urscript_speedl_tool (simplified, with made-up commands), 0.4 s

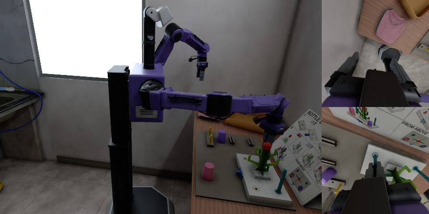R 527 510 849, 0 100 0, 35 0 -94, 11. L 306 348 1516, 0 100 0, 3 0 -100, 94. Base. Camera 639, 1 37 93, 100 -3 0

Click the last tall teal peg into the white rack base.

right: speedl(in_tool([0.000, 0.000, 0.016, 0.00, 0.00, 0.00]), a=5)
right: rq_move(254)
left: speedl(in_tool([0.000, 0.000, 0.000, 0.00, 0.00, 0.00]), a=5)
left: rq_move(0)
set_base([0.000, 0.000, 0.000])
